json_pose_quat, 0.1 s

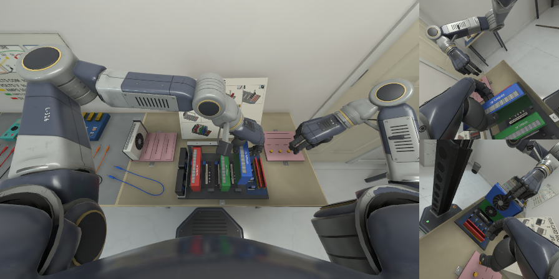R 346 -335 206, 1 0 -100, -18 98 0, 38, tips 15 20 124, 24 73 126, 7 73 126, -10 40 66, -21 39 60. L 314 -115 246, 0 1 -100, 0 100 1, 28, tips 15 -24 124, 25 -67 125, 7 -67 125, -10 -43 55, -22 -42 51. Base. Head 0 57. Camera 103 -3 646, 54 0 -84, 0 -100 0
{"right": {"position": [0.346, -0.335, 0.206], "rotation": [0.004, -0.088, 0.996, 0.001], "gripper": 0.038, "thumb": [0.015, 0.020, 0.124], "index": [0.024, 0.073, 0.126], "middle": [0.007, 0.073, 0.126], "ring": [-0.010, 0.040, 0.066], "little": [-0.021, 0.039, 0.060]}, "left": {"position": [0.314, -0.115, 0.246], "rotation": [0.001, -0.001, -1.000, -0.005], "gripper": 0.028, "thumb": [0.015, -0.024, 0.124], "index": [0.025, -0.067, 0.125], "middle": [0.007, -0.067, 0.125], "ring": [-0.010, -0.043, 0.055], "little": [-0.022, -0.042, 0.051]}, "base": [0.000, 0.000, 0.000], "head": [-0.001, 0.999]}

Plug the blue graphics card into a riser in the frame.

{"right": {"position": [0.346, -0.334, 0.206], "ring": [-0.010, 0.040, 0.065], "little": [-0.022, 0.039, 0.059]}, "left": {"position": [0.312, -0.123, 0.205], "rotation": [0.000, 0.001, -1.000, -0.002], "gripper": 0.014, "thumb": [0.019, -0.065, 0.107], "index": [0.021, -0.047, 0.117], "middle": [0.005, -0.046, 0.115], "ring": [-0.010, -0.043, 0.056], "little": [-0.021, -0.041, 0.051]}, "head": [-0.003, 0.998]}
